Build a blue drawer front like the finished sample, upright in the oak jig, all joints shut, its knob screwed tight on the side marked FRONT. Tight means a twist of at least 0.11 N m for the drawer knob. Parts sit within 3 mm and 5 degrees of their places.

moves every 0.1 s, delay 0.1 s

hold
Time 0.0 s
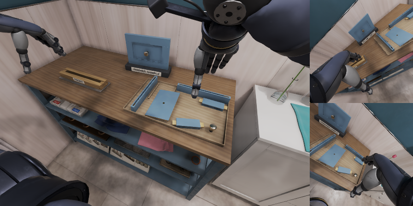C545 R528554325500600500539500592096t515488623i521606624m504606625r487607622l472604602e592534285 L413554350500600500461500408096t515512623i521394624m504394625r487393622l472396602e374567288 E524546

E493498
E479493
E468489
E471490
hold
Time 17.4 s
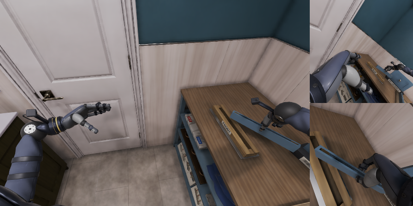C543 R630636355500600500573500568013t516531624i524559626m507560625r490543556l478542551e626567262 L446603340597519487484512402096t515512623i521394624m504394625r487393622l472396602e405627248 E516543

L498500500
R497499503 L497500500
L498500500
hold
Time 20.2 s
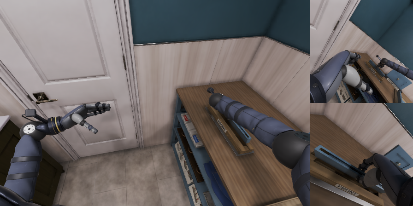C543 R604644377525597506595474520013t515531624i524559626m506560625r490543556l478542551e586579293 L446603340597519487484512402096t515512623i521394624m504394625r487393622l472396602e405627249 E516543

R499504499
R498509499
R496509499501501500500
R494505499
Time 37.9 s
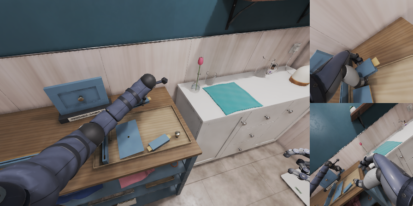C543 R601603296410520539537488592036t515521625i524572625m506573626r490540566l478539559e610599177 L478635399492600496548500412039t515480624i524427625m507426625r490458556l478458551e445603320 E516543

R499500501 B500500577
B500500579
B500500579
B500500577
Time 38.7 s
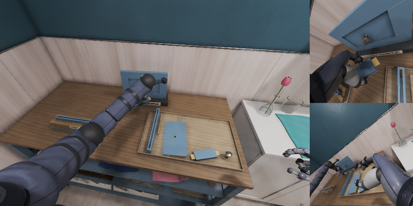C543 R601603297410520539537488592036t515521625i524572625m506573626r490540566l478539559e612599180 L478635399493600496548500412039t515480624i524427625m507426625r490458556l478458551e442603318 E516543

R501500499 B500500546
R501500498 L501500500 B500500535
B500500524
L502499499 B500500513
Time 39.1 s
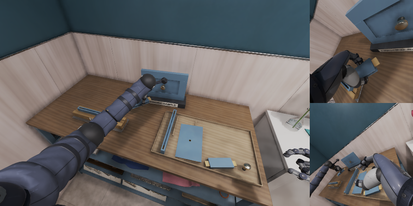C543 R601603296410520539537488592036t515521625i524572625m506573626r490540566l478539559e612599179 L478635399493600496548500412039t515480624i524427625m507426625r490458556l478458551e443603319 E516543

R501500499 L502499499
L502499500
hold
hold
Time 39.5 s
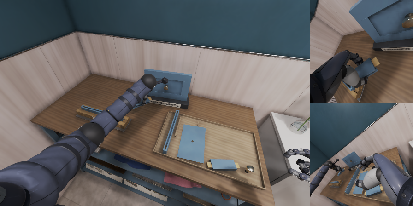C543 R601603296410520539537488592036t515521625i524572625m506573626r490540566l478539559e612599180 L478635399492600496548500412039t515480624i524427625m507426625r490458556l478458551e442603318 E516543

hold
L491498499503498497500
L481496498507497494500
L471495498510495492500
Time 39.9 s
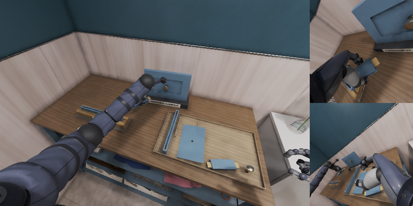C543 R601603296410520539537488592036t515521625i524572625m506573626r490540566l478539559e611599179 L476634399495600499549502413039t515480624i524427625m507426625r490458556l478458551e441604318 E516543

L466494497512494490500
L463494497513494489500
L463493497513493489500
L463493497513493489500
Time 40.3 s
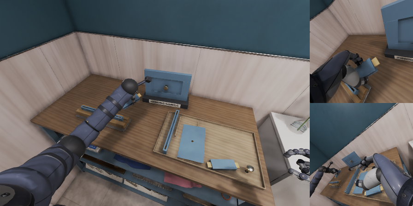C543 R601603296410520539537488592036t515521625i524572625m506573626r490540566l478539559e612599180 L462632399509598518557509419039t515480624i524427625m507426625r490458556l478458551e426610309 E516543

L463494497514493489500e465508473
L463494497514493489500
L464494497513494488500
L464494497513494488500
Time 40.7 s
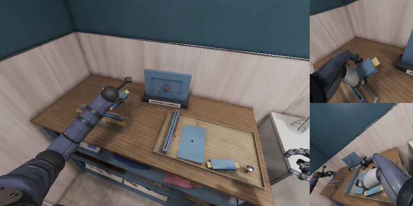C543 R601603296410520539537488592036t515521625i524572625m506573626r490540566l478539559e612599180 L447628398522589539567514428039t515480624i524427625m507426625r490458556l478458551e412614298 E516543

L464494497514493489500
L464494497514493489500
L464495497513493489500
L464495498513493489500e488504473
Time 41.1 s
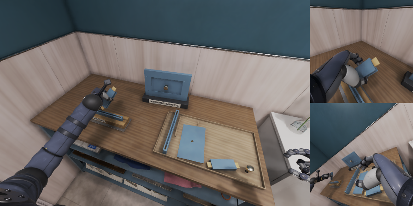C543 R601603296410520539537488592036t515521625i524572625m506573626r490540566l478539559e612599180 L431625398532575558577516438039t515480624i524427625m507426625r490458556l478458551e403616285 E516543

L464496498514493489500
L464496497514493489500
L465496497513494489500
L465495498513493489500
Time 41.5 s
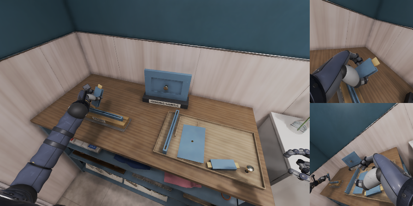C543 R601603296410520539537488592036t515521625i524572625m506573626r490540566l478539559e612599180 L416623397536555575585514449039t515480624i524427625m507426625r490458556l478458551e400619274 E516543

L465496498514493489500
L466496498514493489500e512511488
L466495499513493489500
L465496499513493489500
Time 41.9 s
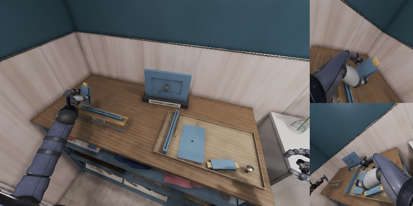C543 R601603296410520539537488592036t515521625i524572625m506573626r490540566l478539559e612599180 L402620397536535586591509459039t515480624i524427625m507426625r490458556l478458551e403624267 E516543

L467499499513493489500
L476509504511495491500
L486520509507496494500
L495525510
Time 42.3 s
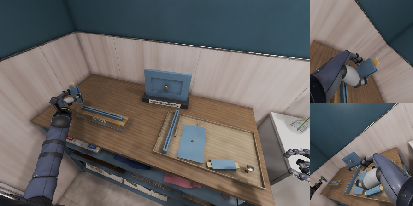C543 R601603296410520539537488592036t515521625i524572625m506573626r490540566l478539559e612599180 L388621398531512594595501468039t515480624i524427625m507426625r490458556l478458551e411628267 E516543

L502523509501499499500
L502513505
hold
L500500500
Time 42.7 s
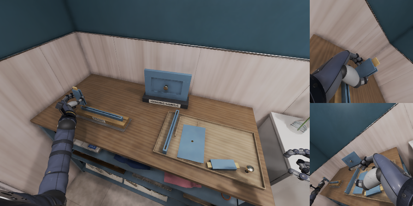C543 R601603296410520539537488592036t515521625i524572625m506573626r490540566l478539559e612599179 L388629401530509595595500470039t515480624i524427625m507426625r490458556l478458551e418630272 E516543

hold
hold
L500504500
L500507500499499500500
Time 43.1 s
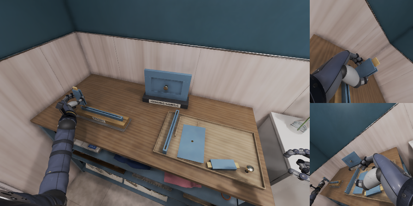C543 R601603296410520539537488592036t515521625i524572625m506573626r490540566l478539559e612599180 L388629401530510595595500470039t515480624i524427625m507426625r490458556l478458551e419630272 E516543

L499507500
L498505501
L496504502
L495503502
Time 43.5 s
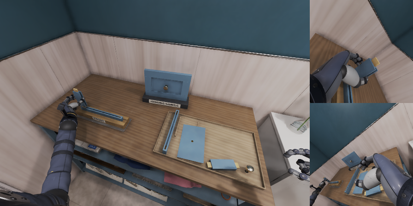C543 R601603296410520539537488592036t515521625i524572625m506573626r490540566l478539559e612599180 L387632401529510595596500471039t515480624i524427625m507426625r490458556l478458551e420630273 E516543

L497504500
L500506499
L502508499
L502507500
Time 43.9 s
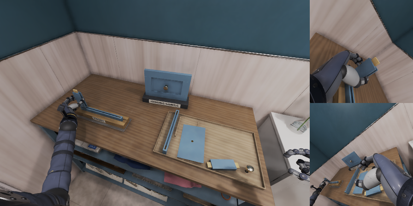C543 R601603296410520539537488592036t515521625i524572625m506573626r490540566l478539559e612599180 L386634402529510595596500471039t516480624i524427625m507427625r490458556l478458551e420630273 E516543

hold
hold
L500501499
hold
R499501501500500499500t500496500i500504500m500504500 L500501500500500499500t501484497i499508499m499508498
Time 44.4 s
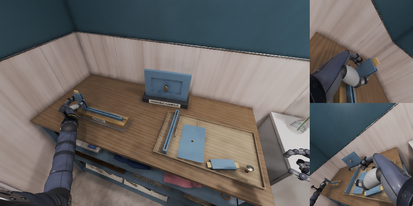C543 R601603296410520539537488592036t515521625i524572625m506573626r490540566l478539559e612599180 L387635402529510595596500471039t516480624i524427625m507427625r490458556l478458551e421631274 E516543

R496506503499499496500t500488500i500512500m500512500 Lt500494499i500503499m500503499
R493513505498498492500t500488500i500512500m500512500 L500501498t500501500i500499500m500499500
R489520508498497487500 L496499488t500502500i500498500m500498500
R486524510498497484500 L492496476t500503500i500497500m500497500
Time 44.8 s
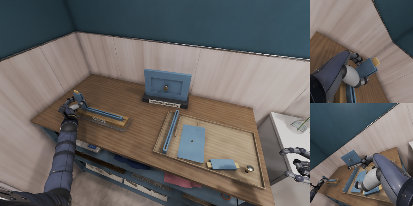C543 R600606297411526537535487593055t515512625i524582625m507582626r490540566l478539559e613598181 L387635401529510595596499471041t516481624i525426625m507425625r490458556l478458551e421631273 E516543

R485526510497496482500 L489485468t500504500i500496500m500496500
R485527510496496482500e518484512 L489473465t500510500i499490500m500491500r500500503l500501504
R486528512496496482500e521481517 L494461470498501501500t499508500i499492500r500501504l500501503e466489465
R487528514496496483500 L502455478495503501500r500502507l501502506e458480472
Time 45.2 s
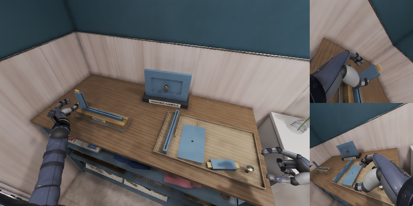C543 R594618302418549531525483595061t515509625i524585625m507585626r490540566l478539559e619594185 L383629389529510595596499471051t516486624i524420626m507420625r490458556l478459551e415631260 E516543

R488527516495496483500 L514460487491505501500r500500504l501501503e452472482
R489526517494496483500 L524470493486508501500r500500504l500500503e451466492
R490523517494496482500 L529475494484510501500r500500502l500500502e452461499
R492520516494496482500 L529476492485512501500r500500502e455457501
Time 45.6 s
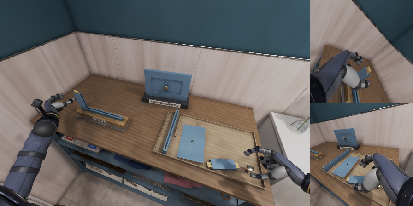C543 R588631308432570521514485598061t515509625i524585625m507585626r490540566l478539559e628585197 L388613382535523591594496465062t515492624i524415626m507415625r490459563l478460557e395620251 E516543

R492515515494497483500 L528478487488514502500r500500502e459455498
R492511514495498483500 L527479483491517501500l501500501
R492506513495498482500 L526481481494519501500r500501501
R492503513494498482500 L525484480497519500500r500501501
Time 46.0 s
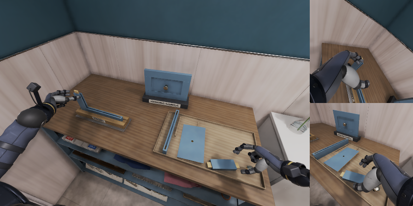C543 R585639314451587511506491599061t515509625i524585625m507585626r490540566l478539559e630587209 L401605375551540576585489448062t515492624i524415626m507415625r490459565l478461558e378601250 E516543

R491502513494499482500 L523488482500519500500l500500501
R491504512495499483500 L522492483502520499500
R494517508496499487500 L522494484503520499500
R496529504498499492500 L521496483503519499500e493480492
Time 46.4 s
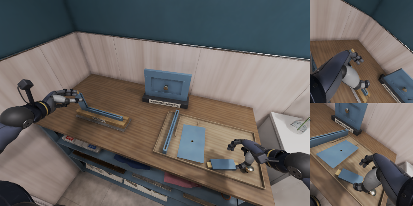C543 R582641319475597502502498600061t515509625i524585625m507585626r490540566l478539559e626596220 L413599366571541557567488426062t515492624i524415626m507415625r490460566l479461560e371588244 E516543

R498531501 L522497483504518498500e498493493
R500526500 L521499483505518497500e503507493
R501515500 L521502483506518497500e509521494
R500504500500500500500 L522503483506518496500e514530496
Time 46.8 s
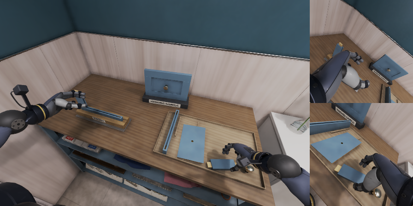C543 R582653320482598500501500600061t515509625i524585625m507585626r490540566l478539559e622603222 L423598358585537538544492410062t515492624i524415626m507415625r490460566l478461560e370584241 E516543

L523504483506518496500
L523505483507518496500
R500500500 L523506483507518495500
L523506483507518495500
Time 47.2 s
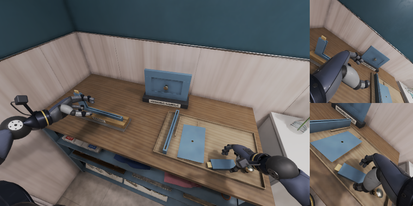C543 R582654320482598500501500600061t515509625i524585625m507585626r490540566l478539559e622603222 L432599351593530520522498402062t515492624i524415626m507415625r490460566l478461560e377598240 E516543

L522505484507517496500
L521505484506516496500
L517505487505513497500
L512503491504510498500
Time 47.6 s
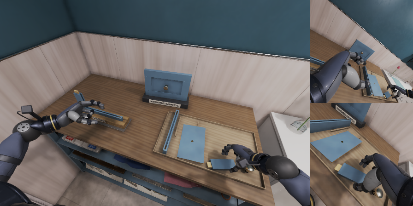C543 R582654320482598500501500600061t515509625i524585625m507585626r490540566l478539559e622603222 L443602342598521495493509401062t515492624i524415626m507415625r490460566l478461560e384609243 E516543

L506501496
L502501499500502499500
hold
hold
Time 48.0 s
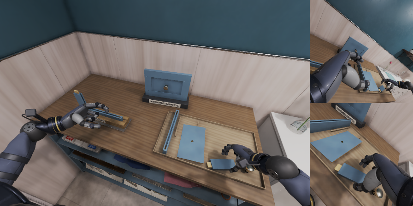C543 R582654320482598500501500600061t515509625i524585625m507585626r490540566l478539559e622603222 L446603340597519487484512402062t515492624i524415626m507415625r490460566l478461560e386611245 E516543

R500508500
R499517500
R499520500
R500517500
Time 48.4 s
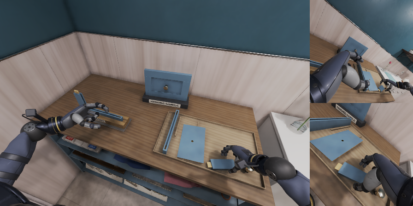C543 R581658320482598500501500600061t515509625i524585625m507585626r490540566l478539559e621604222 L446603340597519487484512402062t515492624i524415626m507415625r490460566l478461560e386611245 E516543

R500510500
hold
hold
Rt500504500i500496500m500496500
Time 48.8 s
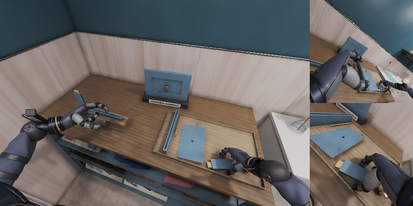C543 R581662320482598501501500600061t515509625i524585625m507585625r490540566l478539559e620606222 L446603340597519487484512402062t515492624i524415626m507415625r490460566l478461560e386611245 E516543

Rt500505500i500495500m500495500
Ri500495500
Rt500504500i500495500m500495500
Rt500504500i500495500m500495500
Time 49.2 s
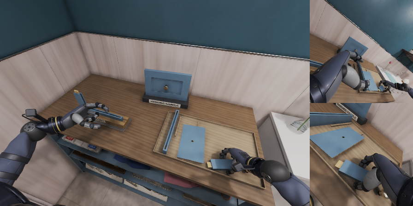C543 R581662320482598501501500600053t515513625i524581625m507582625r490540566l478539559e620606221 L446603340597519487484512402062t515492624i524415626m507415625r490460566l478461560e386611245 E516543

Rt500504500i500495500m500495500
Rt500504500i500495500m500495500
Rt500504500i500495500m500495500
Rt500500499i500499500m500495500
